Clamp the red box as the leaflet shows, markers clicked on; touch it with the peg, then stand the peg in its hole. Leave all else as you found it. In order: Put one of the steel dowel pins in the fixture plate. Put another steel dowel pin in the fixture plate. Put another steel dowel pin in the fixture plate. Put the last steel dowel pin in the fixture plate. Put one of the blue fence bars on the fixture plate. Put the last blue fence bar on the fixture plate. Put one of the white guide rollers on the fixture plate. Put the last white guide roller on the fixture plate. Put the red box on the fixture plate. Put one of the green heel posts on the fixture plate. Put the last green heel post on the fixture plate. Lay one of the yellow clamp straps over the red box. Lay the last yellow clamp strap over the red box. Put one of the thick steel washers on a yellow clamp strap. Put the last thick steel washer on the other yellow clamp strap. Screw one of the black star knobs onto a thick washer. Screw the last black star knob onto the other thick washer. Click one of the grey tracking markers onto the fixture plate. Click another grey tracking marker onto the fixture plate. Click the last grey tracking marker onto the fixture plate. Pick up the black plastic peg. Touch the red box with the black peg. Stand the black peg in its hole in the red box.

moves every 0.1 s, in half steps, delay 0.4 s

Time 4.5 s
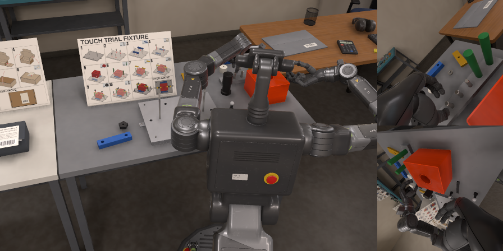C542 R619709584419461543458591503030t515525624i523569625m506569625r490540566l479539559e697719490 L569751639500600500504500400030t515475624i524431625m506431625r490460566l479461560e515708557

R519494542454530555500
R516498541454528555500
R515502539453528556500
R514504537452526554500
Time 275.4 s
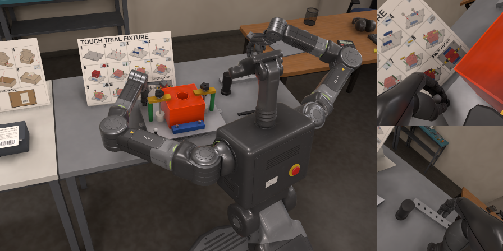C542 R583718609500600500470500596065t515507624i524587625m506586625r490541565l479539559e663691564 L460760580498600503503503400002t515463625i523444625m506448625r490457556l478458551e447714477

R410550520500526500500 L501492497t500502500i500498500m500498500
R433552512502520499500 L501474497t500506500i500494500m500492500r500501502l500501501
R463548505503512501500 L501450497t500510499i500489500m500487500r500501504l500502504
R487530501 L501430497t500514499i500484500m500483500l501503504
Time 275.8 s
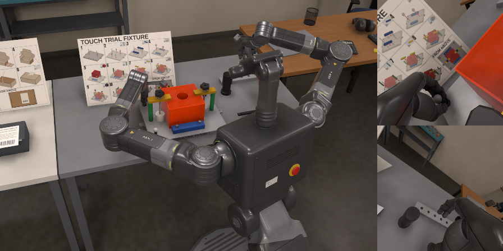C542 R569726612500600499484501599065t515507624i524587625m506586625r490541565l479539559e648686571 L460759580498600503504503400006t515465625i524442625m506446625r490457556l478458551e447714477

L502420495500496500500t500516499i500482500m500482500r500501506l501501505
R501498497500500500500 L502402490499488498500t500517500i500482500m500482500r500500504e505450507
L501394478499480498500t500516500i500485500m500484500r500499503l500500502e503442497
L500410441499474498500i500492500r500500502l500500502e489450465
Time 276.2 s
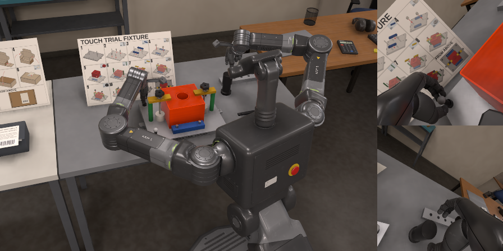C542 R557736615501600500496500600065t515507624i524587625m506586625r490541565l479539559e637686575 L460753580498600503504503400023t515473624i524434625m506436625r490458559l478460553e447711477

L501438403499472498500t500505500e476466430
R499496498 L499460378497472499500l501500502
L500464371497472499500r500501501
L501468373497472499500
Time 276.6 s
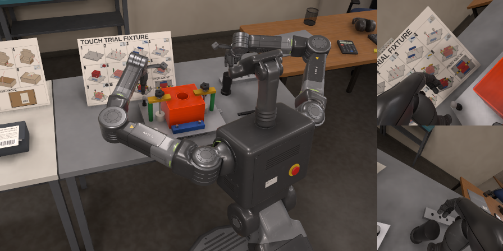C542 R557737615500600500497500600065t515507624i524587625m506586625r490541565l479539559e636686575 L460734577498600503513503401065t515493624i524412625m506414625r490458563l478461557e447701474

L503468372497472499500r500501501
L502470375497474497500
L503470378497474497500r500500501e495492410
R501498497 L502474396497478497500e503492422
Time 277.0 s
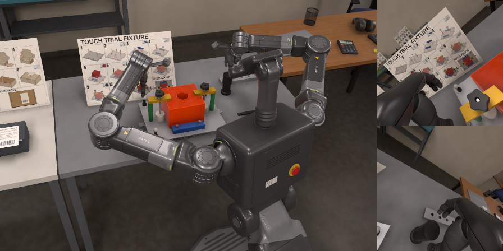C542 R557736615500600500497500600065t515507624i524587625m506586625r490541565l479539559e636686575 L460726554499600502532503405070t515496624i524411625m506411625r490459565l479461559e441697455

L502480420497484499500
L500490456497490499500
L501494482
hold
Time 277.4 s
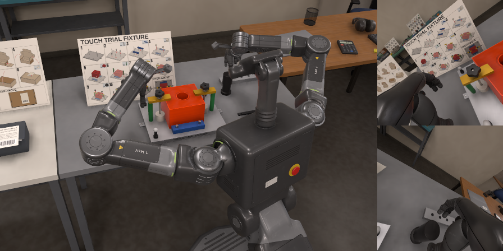C542 R557736615500600500496500600065t515507624i524587625m506586625r490541565l479539559e636686575 L460720529499600501549501413070t515496624i524411625m506411625r490460566l479461559e440696437

hold
hold
hold
hold
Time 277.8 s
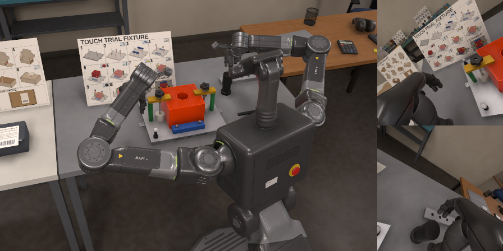C542 R557736615500600500497500600065t515507624i524587625m506586625r490541565l479539559e636686575 L460718521500600501554501416070t515496624i524411625m506411625r490460566l479461559e441696433

R504498498 L504498498
hold
hold
R502498499 L502498499
hold
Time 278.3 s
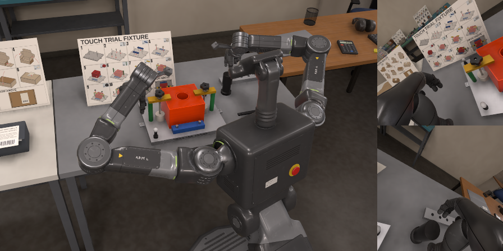C542 R557736615500600500496500600065t515507624i524587625m506586625r490541565l479539559e636686575 L460718521500600500554500416070t515496624i524411625m506411625r490460566l479461559e441696433

hold
R502514499t500506500i500494500m501495500
R499530498501500502500
R499544498t500506500i500494500m500495500
R501542497t500505500i500495500m500495500
R504534498i500495500m500495500
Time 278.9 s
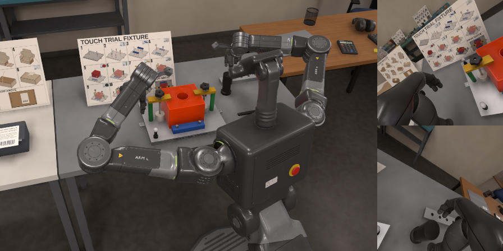C542 R557737615500600500496500600064t515507624i524587625m506586625r490541565l479539559e637687575 L461718521500600500554500416070t515496624i524411625m506411625r490460566l479461559e441696434

R502520499t500504500i500495500m500495500
R502510499t500504500i500495500m500495500
Rt500504500i500496500m500495500
Rt500499500i500501500m500495500
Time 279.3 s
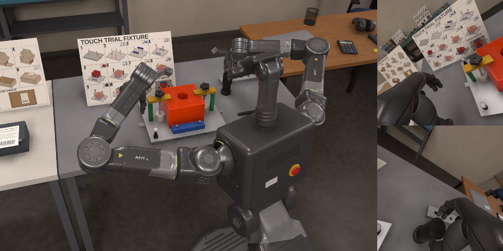C542 R557745615500600500496500600050t515515624i524579625m506579625r490541565l479539559e637690576 L461718521500600500554500416070t515496624i524411625m506411625r490460566l479461559e441696434

Rt500506499i500498500m500498499
Rt501520497i499492499m500492498r500500498l500500498
Rt503532491i498485497m499487495r500500497
Rt503533490i498484496m499484494l501500497
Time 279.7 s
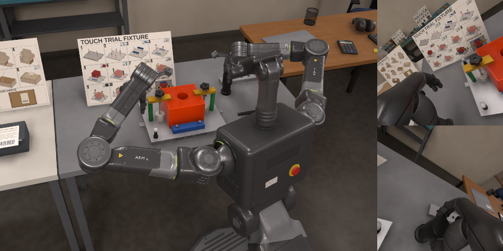C542 R557747615500600500496500600043t515516624i524575625m506574625r490541565l479539559e637691577 L461718521500600500554500416070t515496624i524411625m506411625r490460566l479461559e441696434

Rt503534490i498482496m499482494r500500497
Rr499500497l501501497
R501488497 L506492504504498489500t500499500i500501500m500501500
R501470497r500500497l500500498 L514480516509494472500
